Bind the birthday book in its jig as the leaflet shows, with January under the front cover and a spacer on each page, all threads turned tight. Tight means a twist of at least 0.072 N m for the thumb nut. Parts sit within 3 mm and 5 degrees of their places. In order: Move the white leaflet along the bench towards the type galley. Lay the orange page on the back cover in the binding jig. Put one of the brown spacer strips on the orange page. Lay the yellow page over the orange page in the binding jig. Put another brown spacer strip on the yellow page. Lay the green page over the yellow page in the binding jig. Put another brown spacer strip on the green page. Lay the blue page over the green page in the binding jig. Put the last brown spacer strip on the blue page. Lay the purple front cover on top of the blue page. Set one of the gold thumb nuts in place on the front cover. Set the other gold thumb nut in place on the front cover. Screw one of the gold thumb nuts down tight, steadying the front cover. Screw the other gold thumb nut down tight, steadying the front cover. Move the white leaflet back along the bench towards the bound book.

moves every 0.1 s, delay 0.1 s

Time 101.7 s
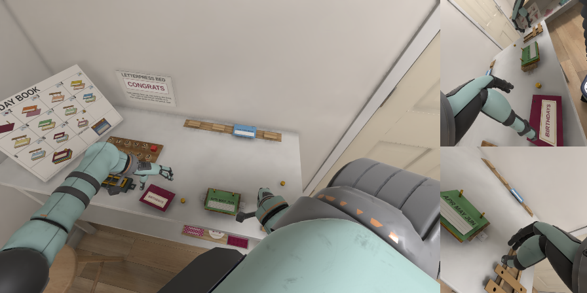C550 R537655312500600500521500598021t513523604i518556605m503556605e606594283 L449649333500600500409500460080t513510603i518411604m503410605e424588255 E460549

R525510490
R527511490e514475504
R526511491
R521509492
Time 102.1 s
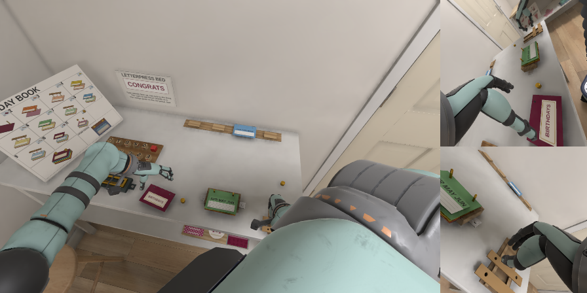C550 R548660309500600500521500598021t513523604i518556605m503556605e611584284 L449649333500600500409500460080t513510603i518411604m503410605e423588255 E460549

R514505494
R507502496
R502500498
hold
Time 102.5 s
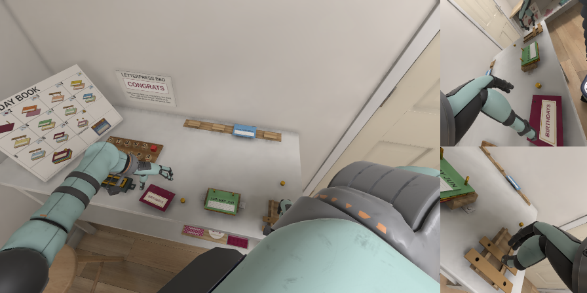C550 R553662307500600500521500598021t513523604i518556605m503556605e612581283 L449649333500600500409500460080t513510603i518411604m503410605e423588255 E460549

hold
R499505499
R499511499
R499512499
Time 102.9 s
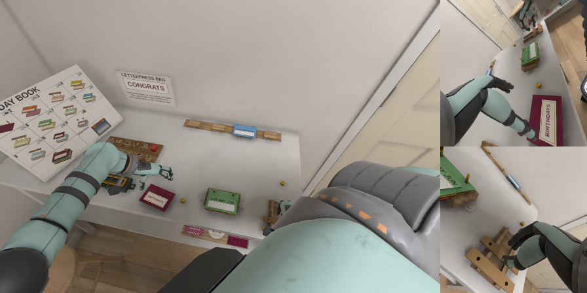C550 R553665307500600500521500598021t513523604i518556605m503556605e612583283 L449649333500600500409500460080t513510603i518411604m503410605e424588255 E460549

R500511499
R500509499
R500507499
hold
